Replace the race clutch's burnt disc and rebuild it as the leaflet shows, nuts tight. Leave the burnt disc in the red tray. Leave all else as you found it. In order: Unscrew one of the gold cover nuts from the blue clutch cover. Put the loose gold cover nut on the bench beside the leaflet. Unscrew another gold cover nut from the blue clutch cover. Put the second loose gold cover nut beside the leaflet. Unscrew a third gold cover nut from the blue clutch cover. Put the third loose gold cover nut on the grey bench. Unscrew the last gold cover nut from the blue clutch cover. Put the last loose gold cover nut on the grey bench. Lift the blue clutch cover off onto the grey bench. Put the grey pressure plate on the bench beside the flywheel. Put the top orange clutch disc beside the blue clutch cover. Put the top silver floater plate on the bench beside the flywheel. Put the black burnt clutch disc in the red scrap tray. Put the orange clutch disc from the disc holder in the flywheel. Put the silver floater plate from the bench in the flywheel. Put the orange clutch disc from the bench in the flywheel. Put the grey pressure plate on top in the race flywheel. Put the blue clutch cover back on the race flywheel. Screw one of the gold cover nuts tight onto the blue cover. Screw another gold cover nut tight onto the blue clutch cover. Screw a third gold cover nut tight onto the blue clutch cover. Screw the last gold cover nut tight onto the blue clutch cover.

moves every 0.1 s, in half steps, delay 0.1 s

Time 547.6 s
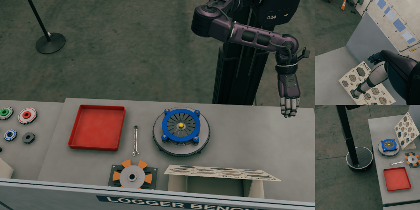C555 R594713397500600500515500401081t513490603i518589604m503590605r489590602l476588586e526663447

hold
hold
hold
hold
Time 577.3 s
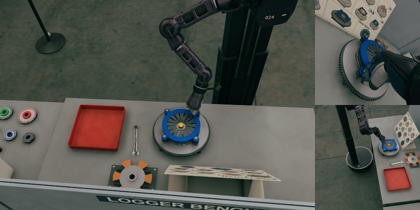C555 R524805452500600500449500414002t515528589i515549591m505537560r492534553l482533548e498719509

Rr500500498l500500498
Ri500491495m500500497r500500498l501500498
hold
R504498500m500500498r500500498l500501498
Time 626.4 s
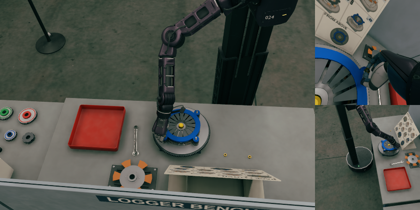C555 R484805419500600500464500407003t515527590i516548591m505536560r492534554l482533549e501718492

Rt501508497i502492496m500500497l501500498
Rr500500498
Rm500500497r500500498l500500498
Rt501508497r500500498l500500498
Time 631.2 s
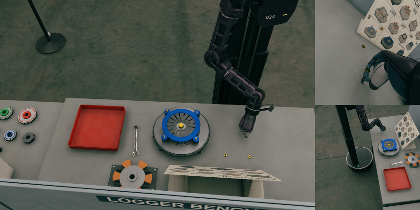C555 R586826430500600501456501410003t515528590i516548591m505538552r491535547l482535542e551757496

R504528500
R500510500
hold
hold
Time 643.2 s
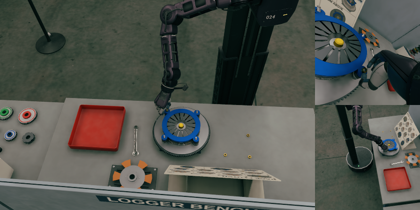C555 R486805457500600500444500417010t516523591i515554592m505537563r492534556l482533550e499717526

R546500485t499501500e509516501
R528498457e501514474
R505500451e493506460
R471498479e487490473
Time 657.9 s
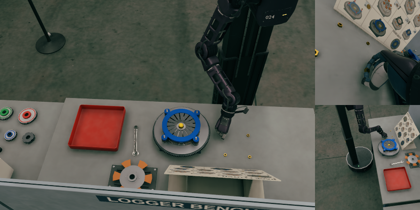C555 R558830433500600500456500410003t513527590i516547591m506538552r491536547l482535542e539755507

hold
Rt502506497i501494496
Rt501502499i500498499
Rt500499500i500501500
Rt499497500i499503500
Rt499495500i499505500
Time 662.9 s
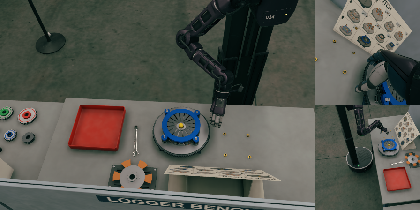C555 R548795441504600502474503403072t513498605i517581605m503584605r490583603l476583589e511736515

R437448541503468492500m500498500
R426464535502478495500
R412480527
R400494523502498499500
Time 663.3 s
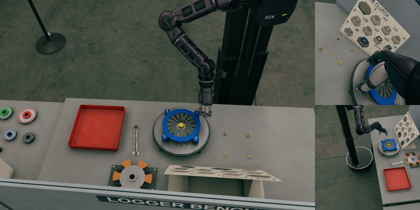C555 R536788448507600504490505401071t513498604i517581605m503582605r490582603l476583589e498718517

R395500521
R392504520e484442521
R396504518e495466526
R430502512
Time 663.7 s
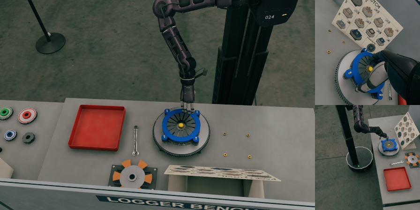C555 R515788452508600505490505401071t513497604i517581605m503582605r490582603l476583589e492702520

hold
hold
hold
hold
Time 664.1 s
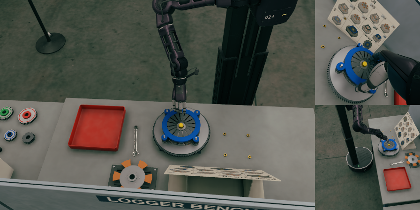C555 R509788453508600505490505401071t513497604i517581605m503582605r490582603l476583589e492700523

R502500499
R502502499
R503502501
hold
hold
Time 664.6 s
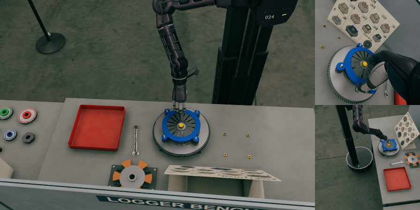C555 R509788453507600505490505401071t513497604i517581605m503582605r490582603l476583589e492700523

R502500499
hold
R501504497
R502522493
R501544487
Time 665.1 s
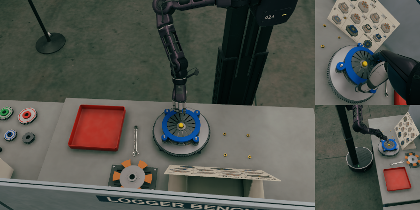C555 R509790453507600505490506401071t513497604i517581605m503582605r490582603l476583589e493701522

R502560482
R502560482
R502546489
R502528495
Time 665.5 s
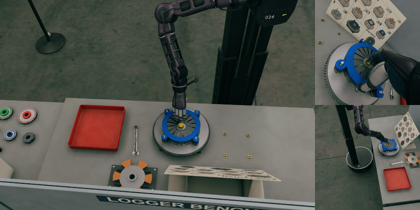C555 R509801450508600505490506401071t513497604i517581605m503582605r490582603l476583589e495710518

R502518499
R502516499
R502516499
R503516501
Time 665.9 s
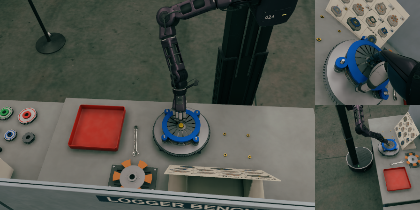C555 R508804450507600505490505401072t513497604i517582605m503581605r490582603l476583589e496713518

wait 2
Rm500504500
Ri501499500
hold
Rt500506500m500495500r500496500l500498501
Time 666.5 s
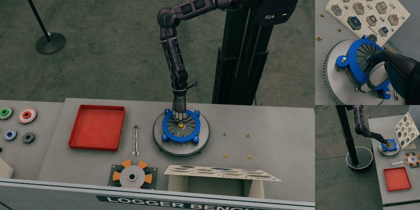C555 R508805450507600504490505401071t513497604i517582605m504579605r490582603l476583589e497714518

Rr500501500
Rt500506500m500495500l500498501
Rt500506500m500495500l500497501
R504500499t500501500i500498500m499500500l500495502
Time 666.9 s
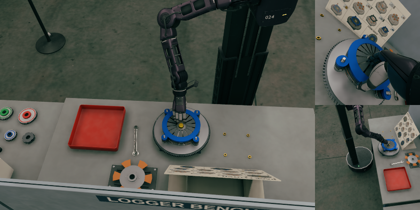C555 R508806450507600504490505401063t513503604i518582605m504574605r490583603l476581590e497715518

Rt501519499i499488501m500495500r500499500l500493502
Rt502538493i499477501m500490499r500496500
Rt504551483i499471498m500486497r500494501l501497501
Ri500473498r500494500l500499500
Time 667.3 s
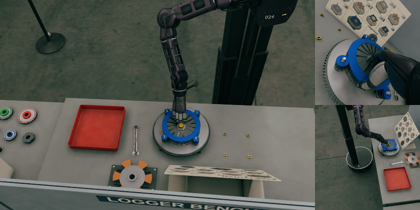C555 R508806450507600505490505401057t513506605i517578605m503572605r490581602l477575591e497715518

Rt504550481i501471497m500484497r500494500l500496500
Rr500495500
Rr499494500
Rt503550481m501486497
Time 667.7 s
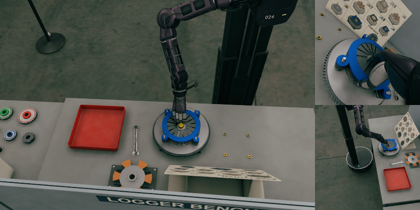C555 R508806450507600506490506401055t514507605i516577605m503571605r490579602l477575591e496714518

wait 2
R504496499
R504494499
R502492499
R502488499
R504486499
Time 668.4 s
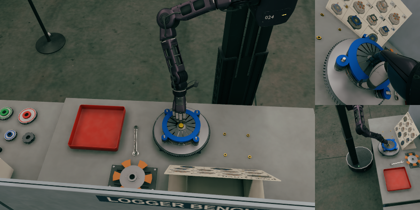C555 R508806450507600506490506401055t514507605i516577605m504571605r490579602l477575591e496714518

R504486499
R504484499t502550481r499494500
R504482499
R504480499
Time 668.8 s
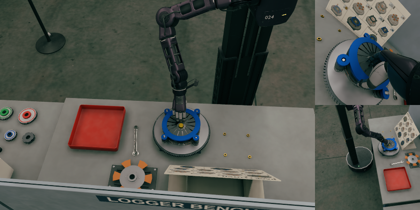C555 R508803450508600506490507401054t513507605i517577605m504571605r490579602l477572591e495712518

R504480499t502550481i501472497r499494500l500501500
R504478499
R504476499
R502472499
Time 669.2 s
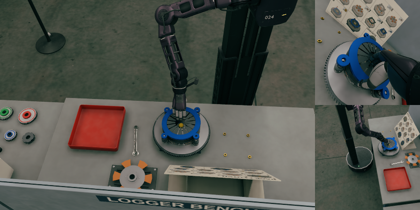C555 R509800450508600506489507401054t513507605i517577605m504571605r490579602l477573591e494709518

R502468499r498493501l500498501
R502476499
R504484499
R502492499r498494500l500498500
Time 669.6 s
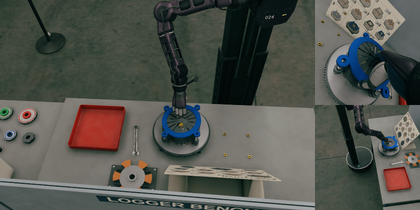C555 R509796450508600506490507401054t512507605i518577605m504571605r491579602l477573592e493706518

hold
hold
R533494492499504509500
R564492484500506517500
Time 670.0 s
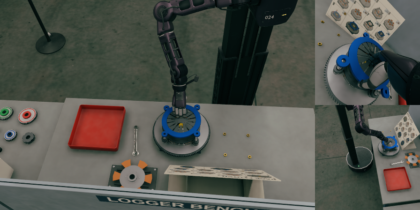C555 R509796450507600506490507401054t512507605i518577605m504571605r490580602l477572591e493705518

R594490477499504515500
R601492474499502509500
R605496473497500503500
R604498471
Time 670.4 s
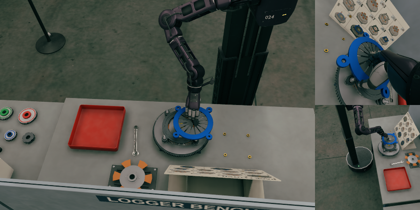C555 R525795446499600507486507401054t512507605i518577605m504571605r491580602l477572591e498718519

R604498471t505550481i501473497r497493501e548572473
R605498473
R605496473
R604498475
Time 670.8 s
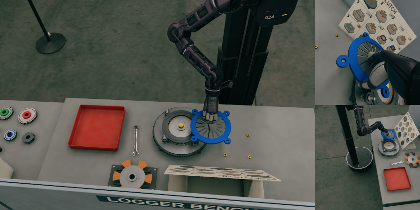C555 R544796440499600507486507401054t512507605i518577605m504571605r490580602l477572591e508732514

R601504474
R596512476
R584530479
R570546482
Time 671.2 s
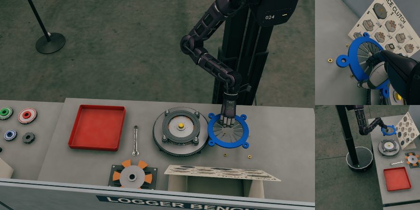C555 R565799434499600507486507401054t512507605i518576605m504571605r490580602l477572591e525748507

R555562487
R545570489t506550481r497493501l499499500e549524488
R530568495
R516562498
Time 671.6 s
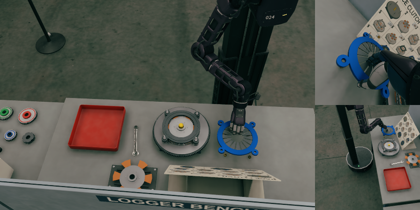C555 R574812432499600507486507401054t513507605i518577605m504571605r490580603l477572591e536753504

R507560502496500500500
R501558504
R501540502
R501520502
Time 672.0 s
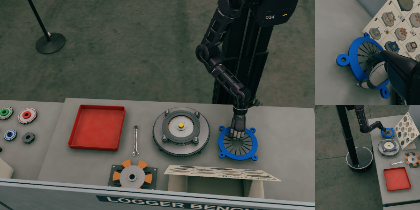C555 R575824432500600507487507401054t514507605i518577605m504571605r490580603l476571591e540755504

R502508499
R501506502
R501506502
R501504502
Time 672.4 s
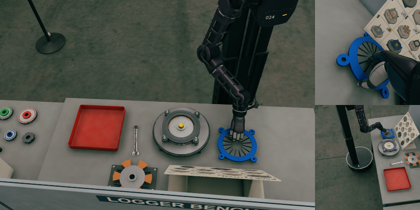C555 R575826432500600506486506401054t514507605i518577605m504571605r490580603l476571591e541755504

hold
R501502502
Rt503550481r498494500l501500500
hold
hold
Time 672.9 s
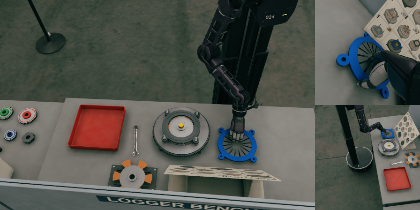C555 R575826432500600505487505401054t514507605i518577605m504571605r490580603l476571591e541755504

R502504499503500501500t500528495i500486500m500493499r499497500
Rt501500500i500499500m500499500r500500501l499500500
Rt500498500i500502500m500502500r500502500l500502500
Rt500497499i500504500m500504500r500504500
Rt500489498i500510500m500511500r499509500l501507499
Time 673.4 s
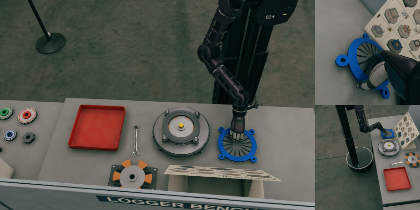C555 R575826432500600506487506401059t514502604i518577605m504571605r490581603l476573591e541755504

Rt499489499i500514499m500516500l501507498
Rt499493500i500512498m499516500
Rt499501501i500504499m499515500r500500499l500503499
Rt499505501i500496502m499511500r500496499l499503499
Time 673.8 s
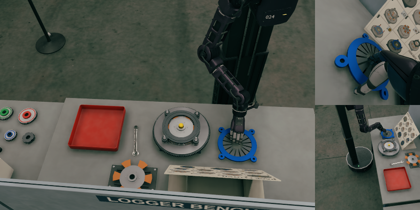C555 R575826432499600506487506401081t513492603i518590604m504582605r490590603l477579590e541755504

Ri500492502r500494499
Rt500503500i500490501r500493500
Rm499502500
Rt500501500i500497500m499500500l500501500
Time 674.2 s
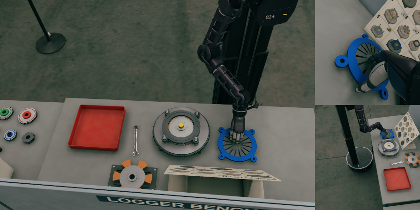C555 R575826432499600506487505401076t513497604i518582605m503590605r490583602l477581590e541755504

hold
R500504500m500498501
R500500500m500497501
R501494502
